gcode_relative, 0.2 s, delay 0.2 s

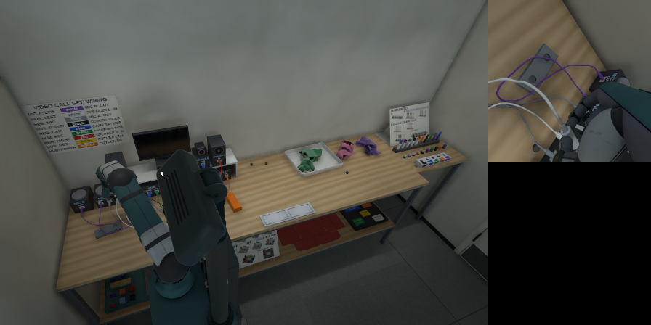R 281 -618 188, -50 -25 -83, 87 -18 -46, 3, tips 17 32 106, 20 55 109, 6 45 63. Base. Camera 6 494 1282, -27 -70 -66, -94 34 3

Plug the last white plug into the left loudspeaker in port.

G91 G1 X0.8 Y-25.1 Z-4.8 A-1.7 B1.2 C3.5 S0.0
M100 (index) 0.2 -0.7 -1.1
